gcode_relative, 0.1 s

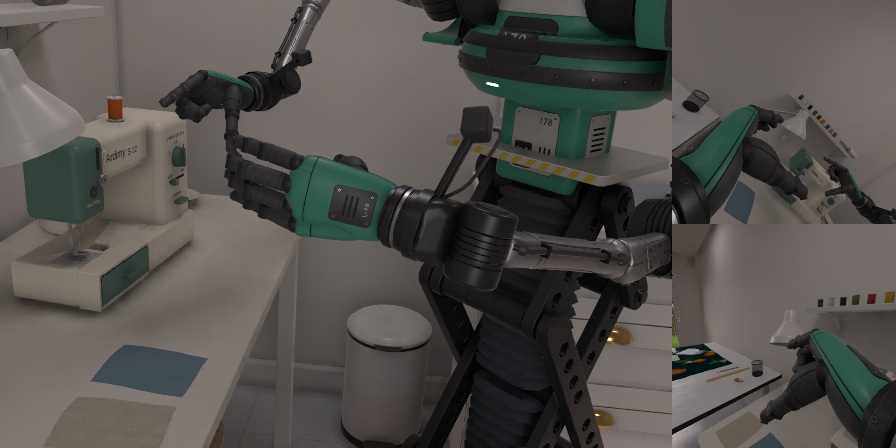R 420 -310 343, 64 55 -53, 75 -31 58, 72, tips 15 -12 123, 16 106 124, 6 44 75, -10 40 67, -21 39 60. L 502 37 381, -24 -97 3, -96 23 -18, 96, tips 15 12 123, 21 -106 124, 4 -106 125, -13 -107 122, -28 -104 102. Camera 920 606 554, -61 -72 -33, -77 63 5

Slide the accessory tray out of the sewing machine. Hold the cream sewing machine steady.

T1 G91 G1 X3.4 Y-0.7 Z-0.9 A-7.7 B1.2 C3.8 S71.5
